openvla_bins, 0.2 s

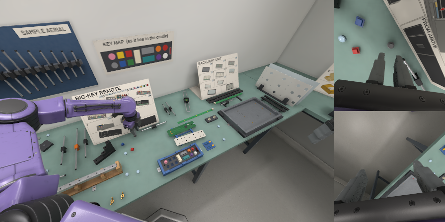R 537 100 399, 0 70 71, -97 -18 17, 94. L -186 118 727, 0 70 72, 33 -68 66, 22. Base. Head 14 46. Camera 1520, 0 -70 -72

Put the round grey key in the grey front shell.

128 128 128 128 128 128 255 127 130 131 128 128 128 60 128 128 128 128 128
